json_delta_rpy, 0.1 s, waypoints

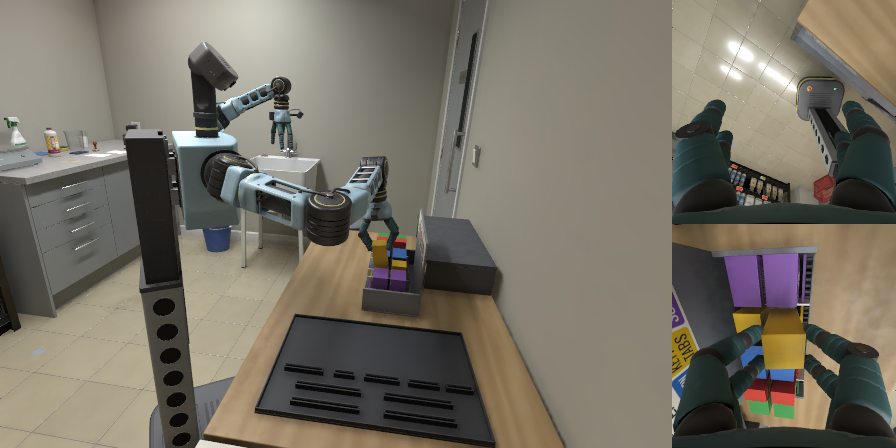R 476 -279 1019, 12 -8 -99, -81 57 -15, 37, tips 18 -27 130, 19 26 131, -19 27 131, -19 -26 131. L 381 360 1221, 0 0 -100, 0 -100 0, 112, tips 19 66 131, 19 -66 131, -19 -66 131, -19 66 131. Base. Camera -73 -1109 1431, 41 85 -34, 90 -42 4

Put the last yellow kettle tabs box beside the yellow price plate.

{"right": {"position": {"x": -0.3, "y": 0.5, "z": -20.5}, "rotation": {"roll": -0.3, "pitch": 0.4, "yaw": 0.7}, "grip": 0.20, "thumb": {"thumb_x": 0.0, "thumb_y": 6.8, "thumb_z": -1.6}, "index": {"index_x": 0.0, "index_y": -12.5, "index_z": -2.8}, "middle": {"middle_x": 0.0, "middle_y": -12.5, "middle_z": -2.8}, "ring": {"ring_x": 0.0, "ring_y": 12.7, "ring_z": -2.9}}, "left": {"position": {"x": -0.3, "y": -0.4, "z": 0.2}}, "base": {"forward": 0.3, "left": 0.0, "turn_left": 0.1}}
